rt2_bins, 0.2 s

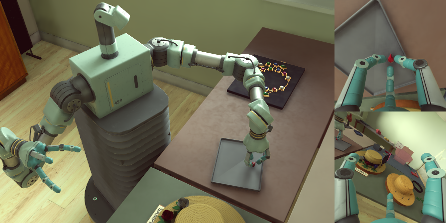R 314 -384 293, 90 43 -7, 43 -90 5, 142, tips 0 -82 147, 71 41 147, -71 41 147. L 564 265 32, 0 0 -100, 80 61 0, 23, tips 0 20 147, 16 -9 146, -17 -10 146. Base. Camera 1154 -557 1222, -60 43 -68, 62 78 -6

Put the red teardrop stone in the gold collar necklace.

0 128 128 128 128 128 128 0 128 128 128 128 128 128 128 128 128 128 127 124 128 128 128 214 128 128 128 128 128 128 128 128 128 128 128 128
